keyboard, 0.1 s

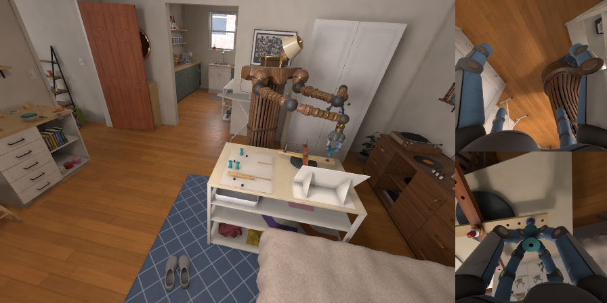R 940 802 1390, 1 100 -2, 31 -2 -95, 20, tips 0 -18 178, 19 0 179, 0 21 179, -21 0 178. L 1245 711 2050, 0 100 0, 6 0 -100, 195, tips 0 110 179, 110 0 179, 0 -110 179, -110 0 179. Base. Camera 1790, 3 53 85, 100 -6 0

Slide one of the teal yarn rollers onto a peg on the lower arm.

R> f8 x15
